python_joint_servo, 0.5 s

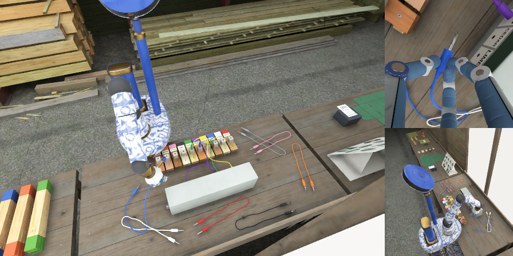R joints -7 24 -6 116 21 49 -20, 435 71 125, -12 22 -97, 99 12 -10, 6, tips 0 -22 146, 7 1 148, -2 2 145. Torso joints 578. Base. Camera 917 121 1092, -61 17 -77, 30 95 -3
arm.servo_j([-0.125, 0.416, -0.107, 2.025, 0.365, 0.856, -0.349])
arm.gripper.move(0.006)
arm.move_thumb(0.000, -0.022, 0.146)
arm.move_index(0.007, 0.001, 0.148)
arm.move_middle(-0.002, 0.002, 0.145)
torso.move(0.578)
base.move(0.000, 0.000, 0.000)

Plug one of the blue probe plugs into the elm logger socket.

arm.servo_j([-0.324, 0.291, -0.154, 2.219, 0.481, 0.562, 0.215])
arm.gripper.move(0.017)
arm.move_thumb(0.000, -0.005, 0.137)
arm.move_index(-0.021, -0.012, 0.127)
arm.move_middle(0.019, -0.011, 0.128)
